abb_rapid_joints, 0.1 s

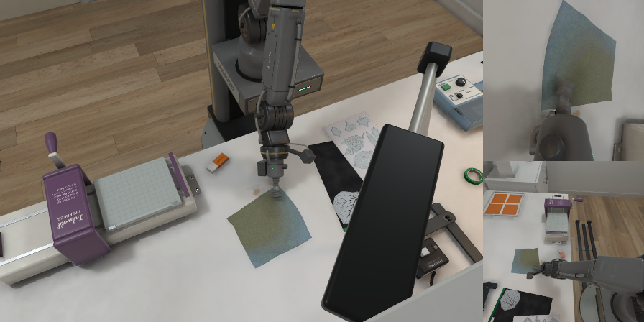R joints 5 25 -18 125 -17 -18 142, 554 -190 756, 70 -27 -66, 36 -67 65, 40. Torso joints 287. Base. Camera 908 -431 1535, -52 22 -83, 40 92 -1
MoveAbsJ [4.7,24.8,-18.1,124.6,-17.4,-17.7,141.9], vmax, fine, tool0;
g_MoveTo 40.0;
Set_torso [286.9];
Set_base [0.0,0.0,0.0];

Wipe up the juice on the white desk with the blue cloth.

MoveAbsJ [4.7,24.1,-18.5,126.0,-16.9,-17.8,141.5], vmax, fine, tool0;
Set_base [0.0,0.1,0.0];
